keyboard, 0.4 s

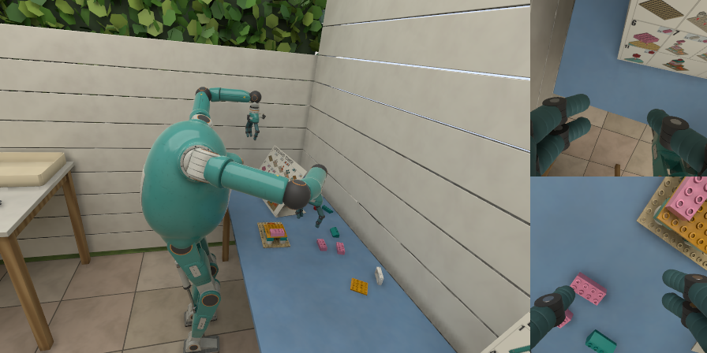R 260 677 1031, -1 100 2, -72 -2 69, 77, tips 0 -48 146, 12 46 147, -12 47 147. L -34 495 1625, 0 100 0, 52 0 -85, 50, tips 0 34 145, 12 -33 146, -12 -33 146. Base. Camera 827, 4 42 90, 100 -9 0

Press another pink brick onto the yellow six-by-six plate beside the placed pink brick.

R> d68 f44 w2 e28 x1
